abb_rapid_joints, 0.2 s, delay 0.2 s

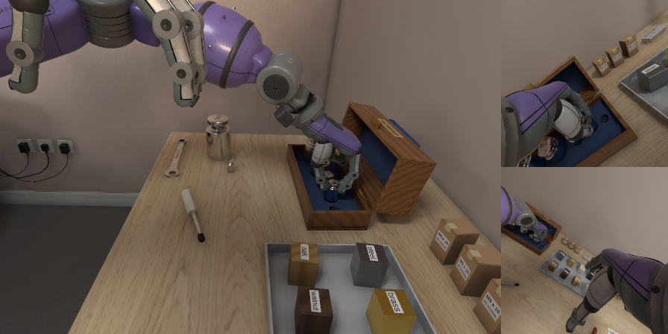R joints 148 8 -71 100 -94 108 -90, 412 82 317, 0 0 -100, 100 0 0, 96, tips 15 -12 123, 21 106 124, 4 106 125, -13 107 122. L joints -36 135 39 70 108 -29 17, 679 349 59, 5 -1 -100, -100 4 -5, 14, tips 15 -31 124, 24 -60 125, 7 -61 125, -10 -43 56. Torso joints 399. Camera 511 -146 380, 2 86 -50, 100 -1 3
T_ROB_R: MoveAbsJ [148.4,7.7,-71.4,99.9,-94.4,108.5,-89.7], vmax, fine, tool0;
T_ROB_R: g_MoveTo 96.0;
T_ROB_R: Set_thumb [14.9,-12.0,123.1];
T_ROB_R: Set_index [21.1,105.6,124.2];
T_ROB_R: Set_middle [3.9,106.3,125.3];
T_ROB_R: Set_ring [-12.6,106.7,121.6];
T_ROB_L: MoveAbsJ [-35.9,135.5,39.4,69.8,108.2,-29.4,17.4], vmax, fine, tool0;
T_ROB_L: g_MoveTo 14.4;
T_ROB_L: Set_thumb [15.3,-31.1,124.2];
T_ROB_L: Set_index [24.3,-60.0,125.0];
T_ROB_L: Set_middle [6.6,-61.0,124.8];
T_ROB_L: Set_ring [-10.1,-43.0,55.8];
Set_torso [399.3];

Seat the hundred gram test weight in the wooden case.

T_ROB_L: MoveAbsJ [-36.2,135.4,39.3,69.9,108.0,-28.9,17.5], vmax, fine, tool0;
T_ROB_L: g_MoveTo 0.4;
T_ROB_L: Set_thumb [17.0,-45.0,120.1];
T_ROB_L: Set_index [22.7,-53.7,123.4];
T_ROB_L: Set_middle [6.1,-55.4,122.9];
